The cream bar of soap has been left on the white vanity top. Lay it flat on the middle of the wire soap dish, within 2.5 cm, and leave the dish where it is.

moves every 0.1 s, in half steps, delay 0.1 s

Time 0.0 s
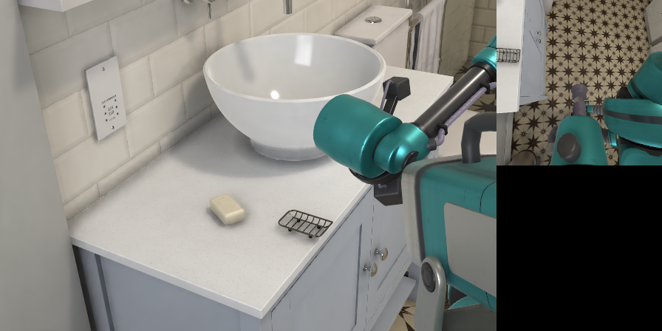C530 R547614430550571549586465463040e589564436

hold
R495502506
R485506516500500503500
R472514531497500506500
R456522546496498510500
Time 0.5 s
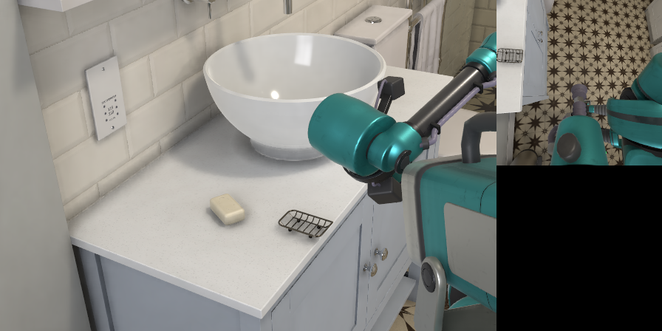C530 R544615434549573548587466463040e587566439

R443528559495498514500
R437534567494498519500
R433540571494496522500
R434542573495496523500
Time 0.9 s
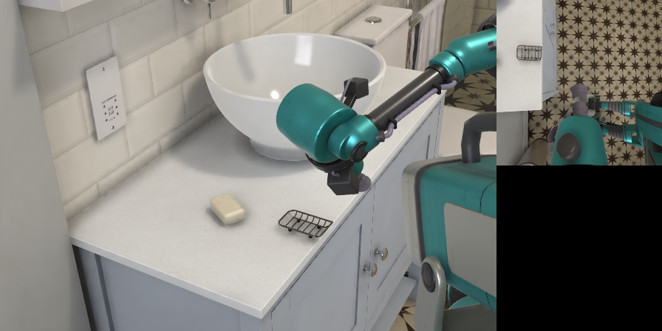C530 R530622448539581545591476466040e581573449

R436544571494496524500
R436546571493496526500
R436548571493496526500e485546540
R436550571493496526500e486548539
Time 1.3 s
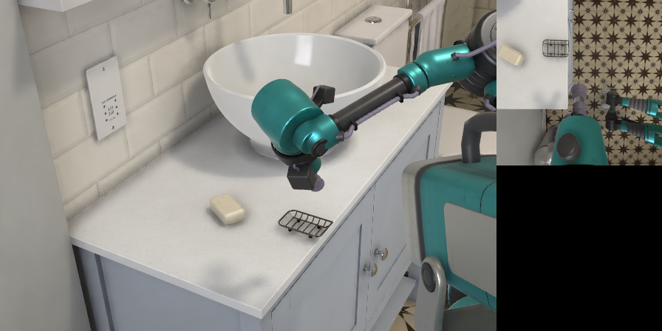C530 R516633464523589541594491468040e577582458

R437550570493496526500
R438550571494496527500
R438552571494496527500
R441552571493496526500
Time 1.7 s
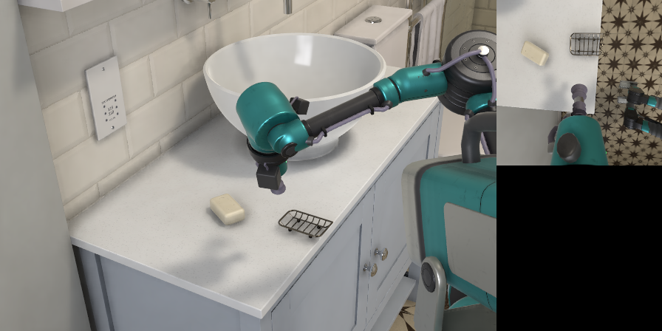C530 R502644479505593536595507470040e572591464

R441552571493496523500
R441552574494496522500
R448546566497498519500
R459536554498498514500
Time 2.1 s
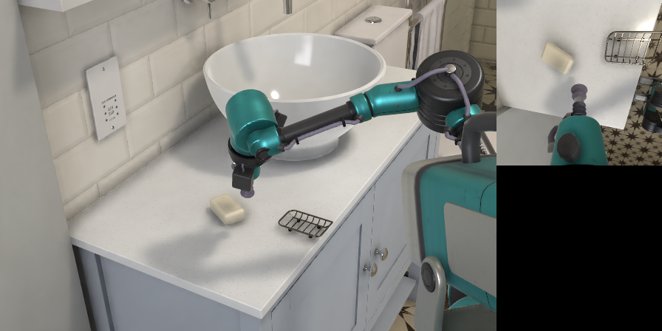C530 R490655495490595531594519471040e565599467

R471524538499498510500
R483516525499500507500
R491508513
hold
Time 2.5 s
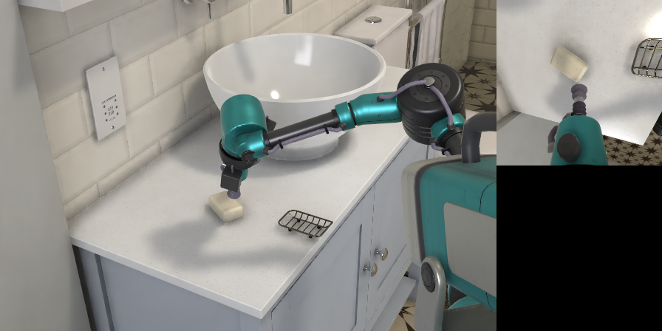C530 R486659501486594530593523472040e562603467

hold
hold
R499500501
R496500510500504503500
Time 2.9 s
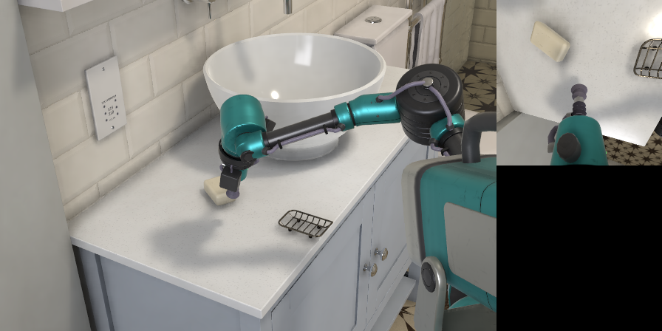C530 R486659501485594530593523472040e561603467

R494500522499512504500
R492502533497522506500
R489506542496530507460
R488514543498534509500
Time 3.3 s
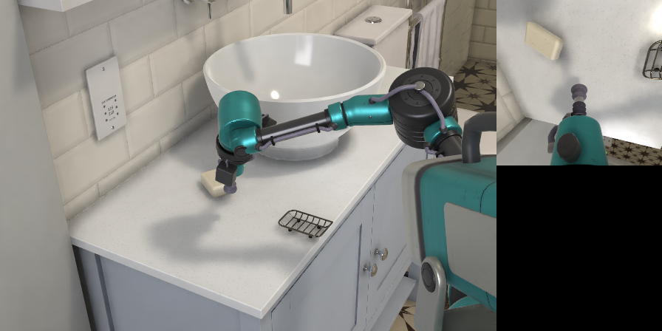C530 R484660508486594530586527457040e557605467

R486518542498532509500
R486526542499528507500e467536497
R488532540497524506500e466546499
R489532536e467542495
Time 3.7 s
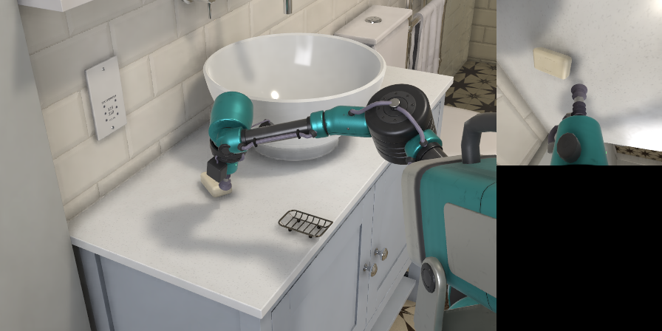C530 R481665517488594531573530439000e549612466

R490528529501504501500
R491520519
R494512513
hold
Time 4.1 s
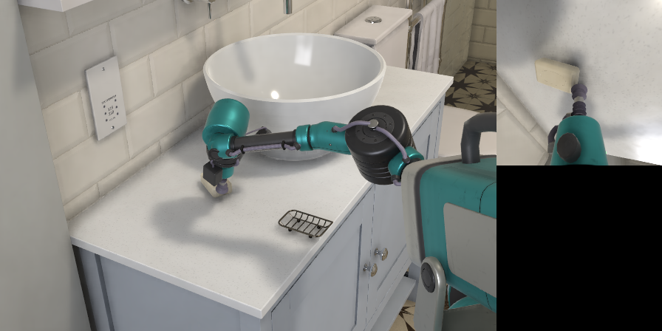C530 R479670522488594532572530437000e543618465

hold
hold
hold
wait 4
R501490499500500500540
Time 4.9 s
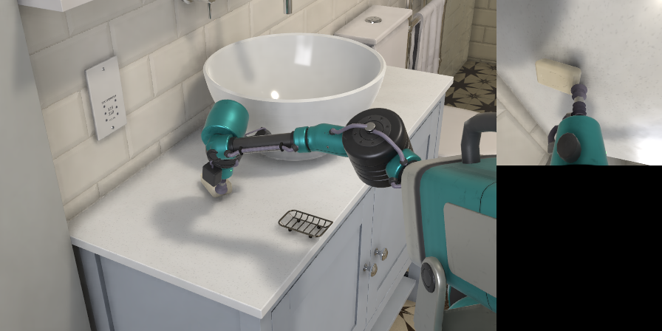C530 R479670522488594532572530438000e543618465

R503480497502504504500
R500470500508512512500e533488514
R499466504512520519500e539488516
R495470514515522525500e535488512
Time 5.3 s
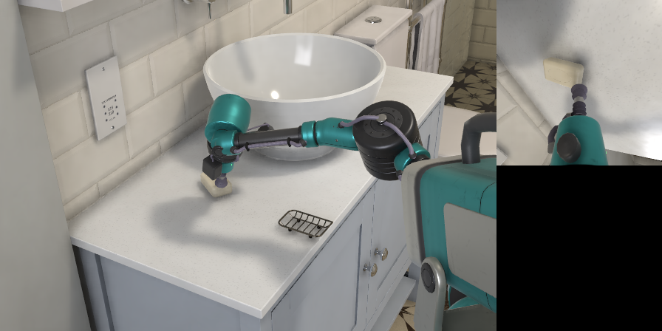C530 R479664522483591538563540434040e549615467

R493480523514522526500
R490490526513522528500
R490496526513522528500
R490498526511520529500
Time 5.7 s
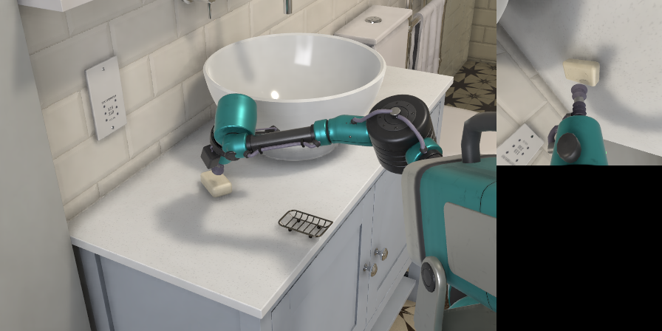C530 R477661528473582551541558430040e553615468

R490500529513520531500
R490500529513520531500
R489502530510518531500
R488506535509516532500
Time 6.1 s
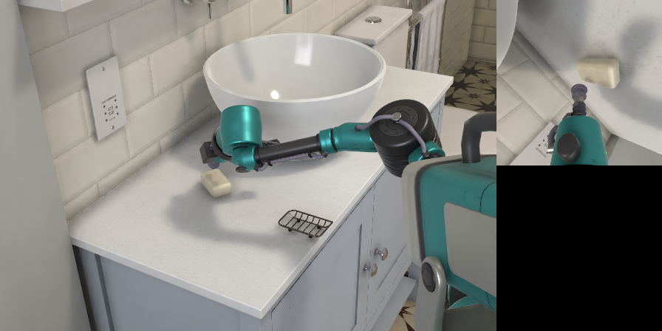C530 R475661534464569562516570431040e554618470

R488510537510516531500
R485514538507510519500
R485518538503504508500
R489522527
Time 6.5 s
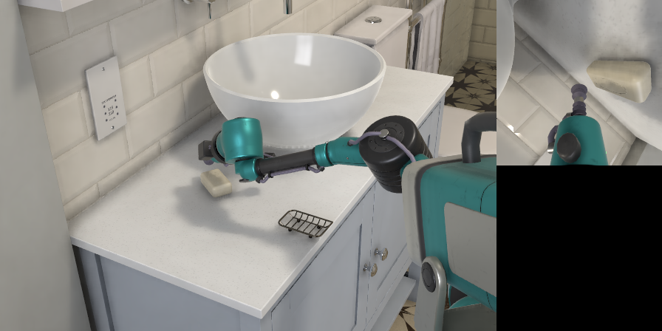C530 R472664542459561568499575433040e548625468

R492524517
R499520507
R503514497499500499500
R508508483494502497500
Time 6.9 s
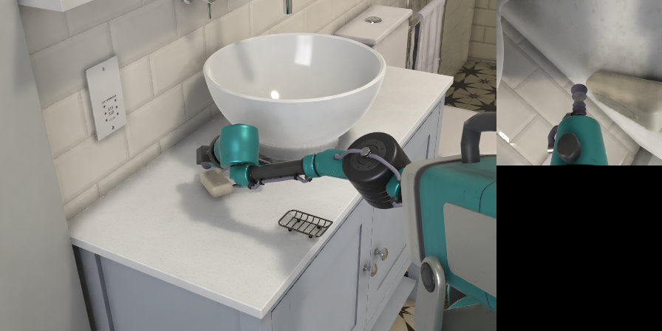C530 R471669544459561568500574433040e545629467

R513502471491504498500
R518500462487504496500
R520502457484506494500
R519502455484506494500
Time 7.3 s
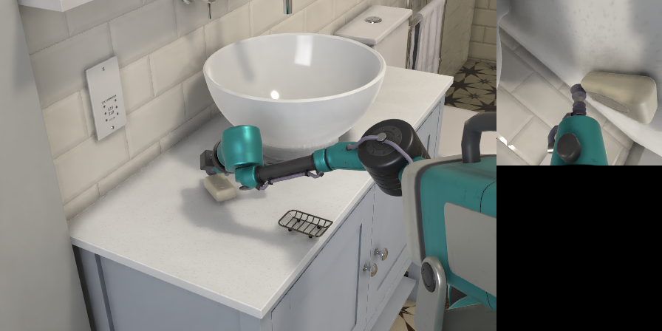C530 R475669536464568564499568427040e552623470

R516500458486506495500e527488509
R514498467489504498500e523490507
R510494477491502498500e514490505
R508482485493502496500
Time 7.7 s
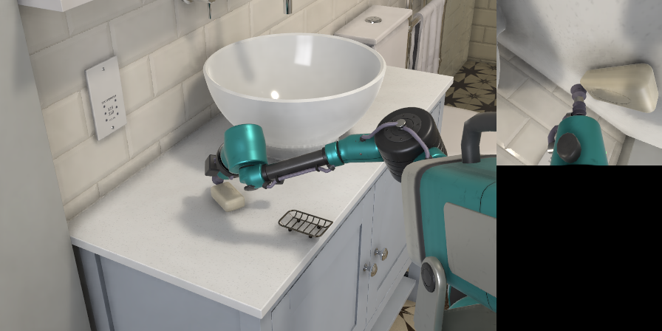C530 R478669529467574559498562421040e557621471

R505472488491502498500
R510468477484506497500
R517470464475510491500
R520476454471512490500
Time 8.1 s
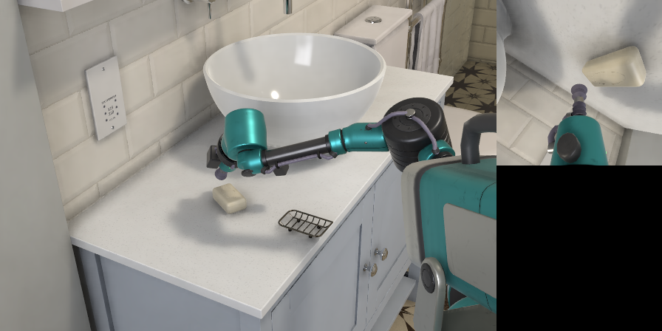C530 R481662524473582551496552415040e559616471

R522484449468512490500
R523488451470512489500
R520490454474512490500
R517496467481508494500
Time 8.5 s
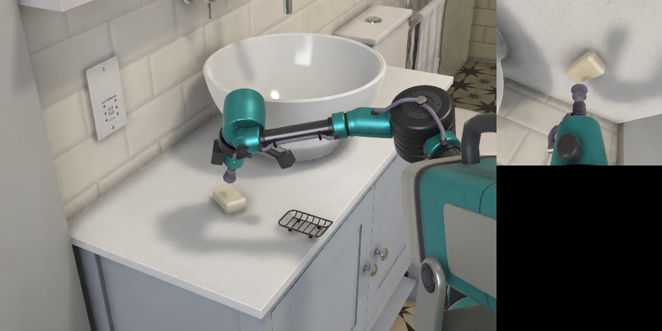C530 R485659513483592534491533406040e561611470

R510498480490504496500
R505500491496502496500
R500500497
hold
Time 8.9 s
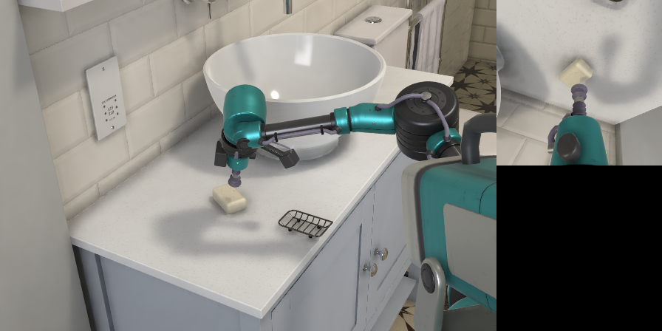C530 R487659510485594530490529405040e561611470

hold
R499506504499502501500
R498514509499504501460
R494526516500506503500
R491534525500508503500
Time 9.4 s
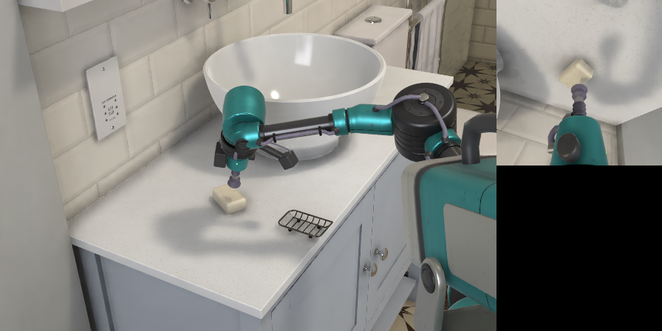C530 R486661511485594530488528405040e560612470

R490534526499508501500
R488530525499506501500
R488524522
R492518517
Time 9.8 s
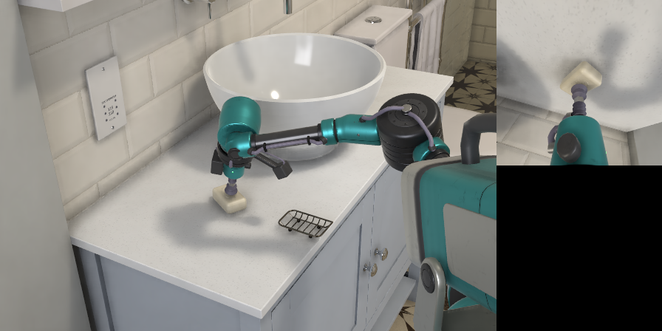C530 R484668517486594530483527405000e553616469

R495510512
R498508509
hold
R499504501
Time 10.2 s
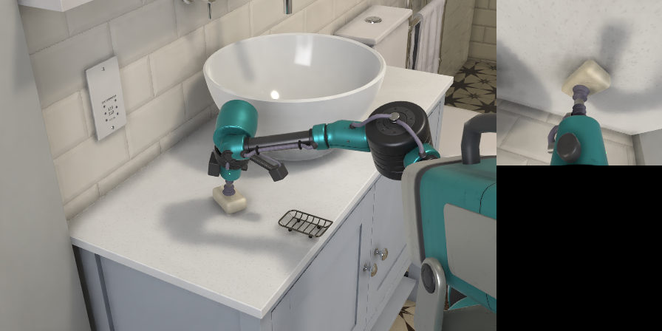C530 R483670519486594530483527405000e551618468

hold
hold
R504492498
R510478492503498500500
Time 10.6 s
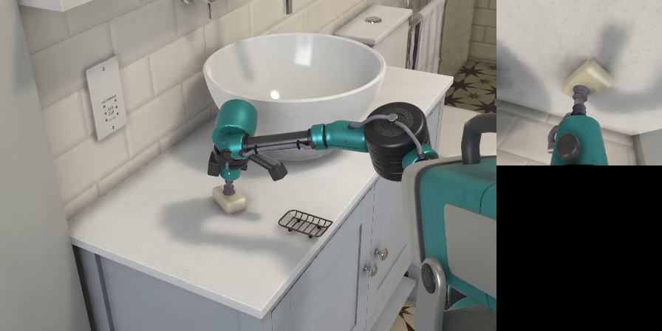C530 R483670519486595529483526405000e552617468

R522460479501492501500
R538448467500484500500
R553450456499476499500
R563458449497470497500e594490515
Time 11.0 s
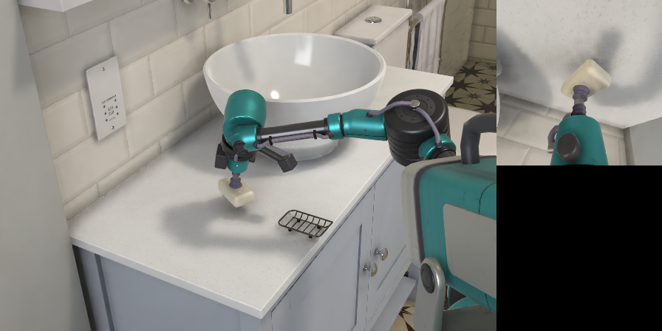C530 R489661514483594529491528404000e566611471

R568468448497468497500
R570478450496468499500
R572490447496468499500
R574498445496468499500
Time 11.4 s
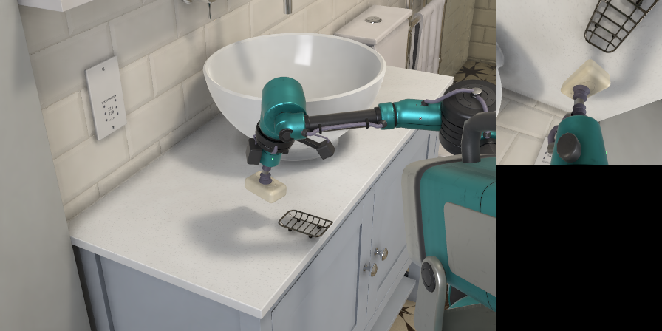C530 R504655502478595522515525404000e587613472

R566506454497474497500
R551512465497482497500
R533514479499490499500
R519512488499494499500
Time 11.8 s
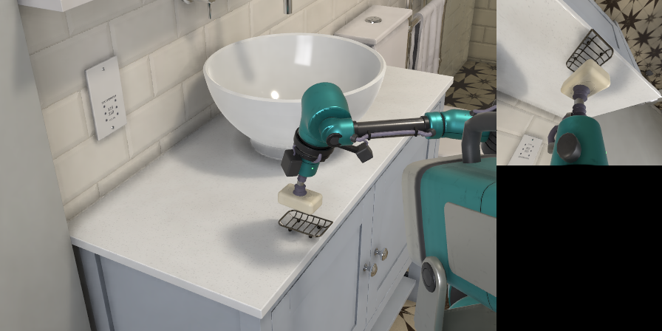C530 R517656493476596516531523408000e599619471

R508508494
hold
hold
hold
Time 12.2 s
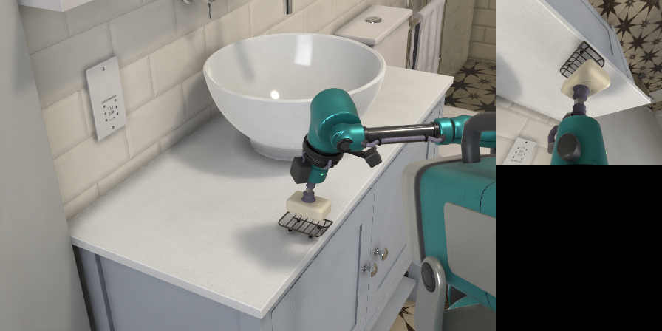C530 R518658492477596515533522408000e600619471

R499504504
R496510507
R493518510
R494526513
R495528512
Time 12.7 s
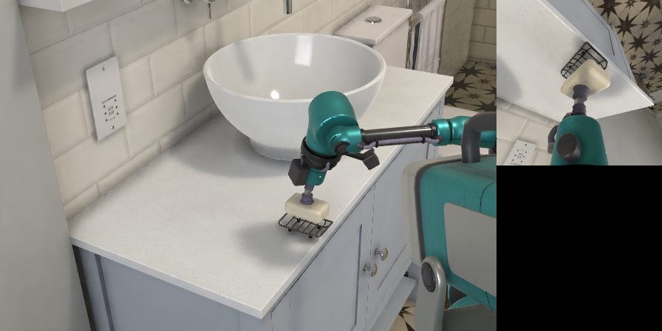C530 R517661494477596515533522408000e599619471

R495526506
R499522501
R500518500
R500512500
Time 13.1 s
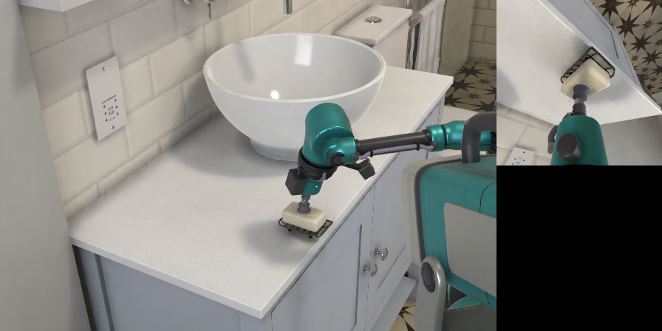C530 R517667495477596515533522408000e598620472

R500506500
hold
hold
R500506500500500500530
hold
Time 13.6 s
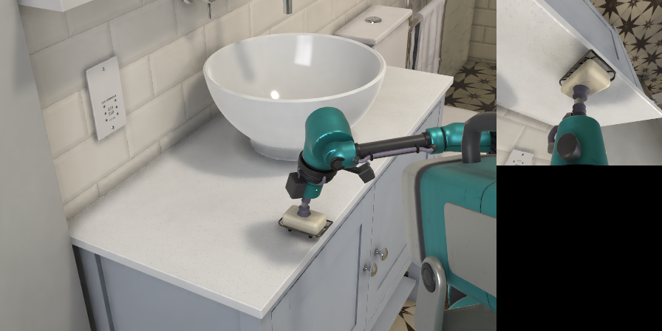C530 R517667495477596515533522408000e598620472

hold
hold
hold
hold
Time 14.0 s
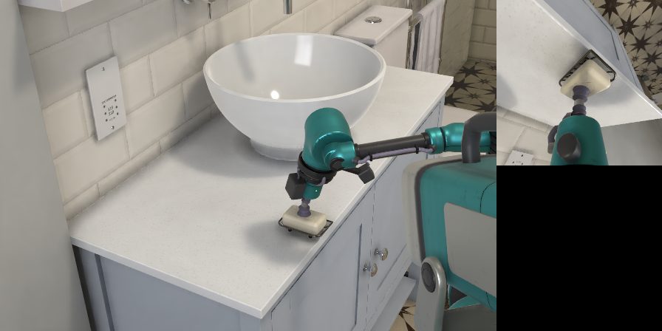C530 R517668495477596515533522408040e598620472

R504498498
R507490495
R514476488
R520460478503502500500
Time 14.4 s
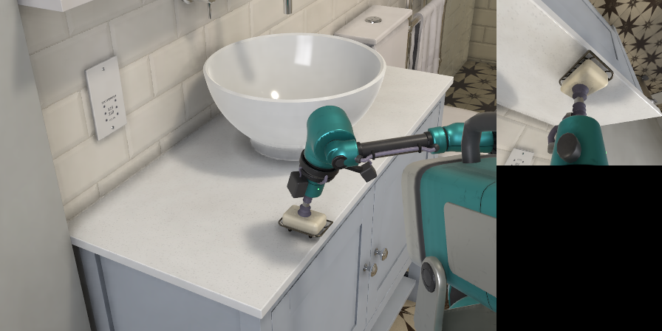C530 R518665494477596515533522408040e600621471

R527446465504502501500
R534438450507502501500
R535438443510502501500
R531444445509502502500
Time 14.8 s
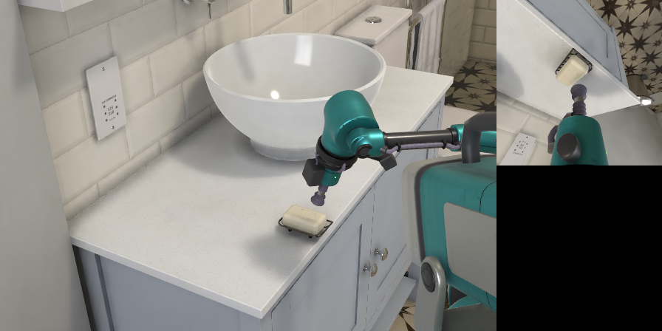C530 R525652484476595521531528409040e607623469

R525460455506502500500
R517476469
R508486483
R503494494500500500500
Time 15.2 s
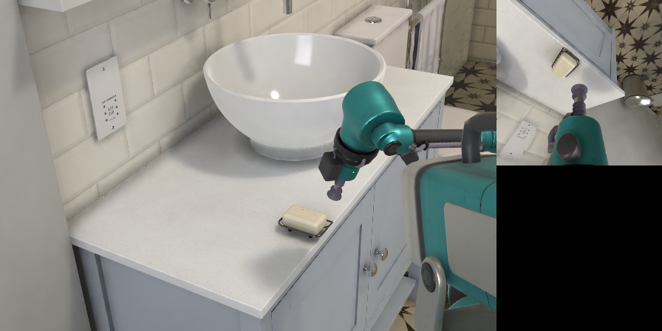C530 R529646476476594524530531410040e610624468

hold
hold
hold
hold
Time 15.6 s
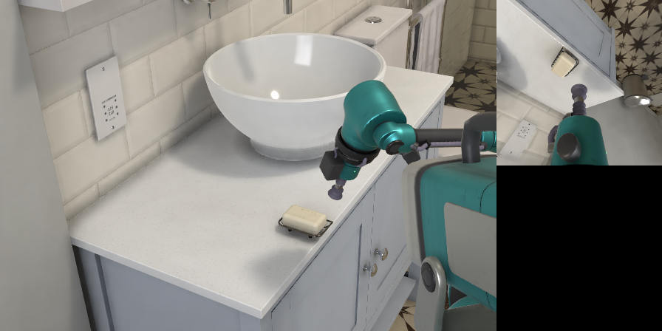C530 R529646476476594524530531410040e610624468

hold
hold
hold
hold
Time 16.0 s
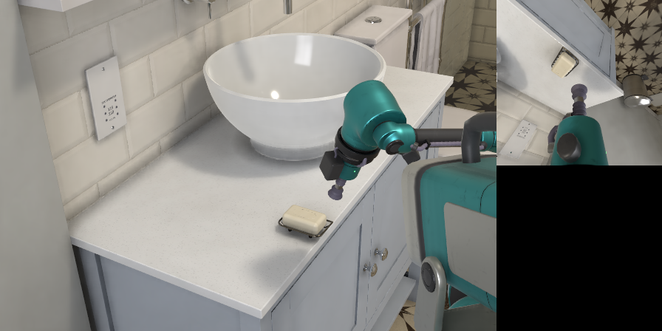C530 R529646476476594524530531410040e610624468

done
